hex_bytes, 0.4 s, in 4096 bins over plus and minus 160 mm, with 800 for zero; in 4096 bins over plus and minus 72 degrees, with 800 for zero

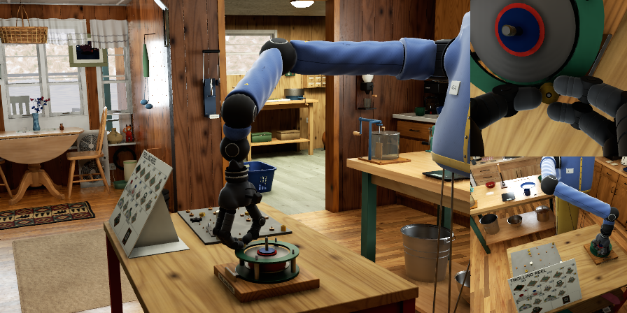R 4 464 1340, 4 100 2, -79 4 -61, 8, tips 0 -18 158, 15 14 161, -15 9 159. Base. Camera 1396, 0 17 99, 100 3 0

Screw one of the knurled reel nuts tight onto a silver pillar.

8097EB7FD801826BA6FFF800800800800800800800800800800800800
